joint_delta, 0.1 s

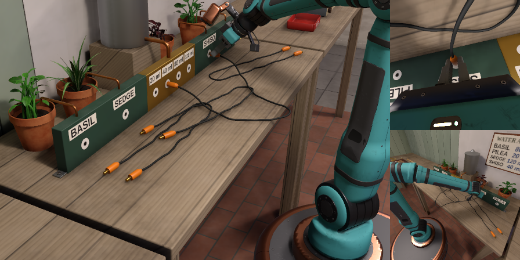R joints 36 -8 120 38 38 -60, 607 -287 55, 66 0 -75, 0 100 0, 14. Camera -23 1138 627, 39 -78 -49, -89 -45 1

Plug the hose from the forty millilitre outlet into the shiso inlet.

R494507497512489493487
